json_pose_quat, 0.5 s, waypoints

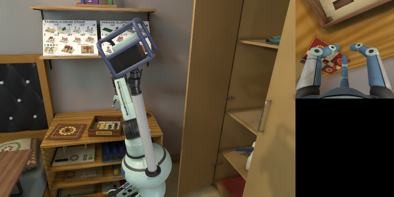R 18 -600 99, -3 -4 -100, 51 -86 2, 31, tips 0 -24 147, 20 12 147, -20 11 146. Base. Camera 86 1085 858, -18 -91 -36, -98 19 1
{"arm": {"position": [0.018, -0.600, 0.099], "rotation": [0.015, 0.965, 0.263, -0.018], "gripper": 0.031, "thumb": [0.000, -0.024, 0.147], "index": [0.020, 0.012, 0.147], "middle": [-0.020, 0.011, 0.146]}, "base": [0.000, 0.000, 0.000]}

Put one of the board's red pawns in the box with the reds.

{"arm": {"position": [-0.123, -0.728, 0.060], "rotation": [0.035, 0.984, 0.169, -0.039], "thumb": [0.000, -0.024, 0.146], "index": [0.020, 0.012, 0.146], "middle": [-0.020, 0.011, 0.147]}}
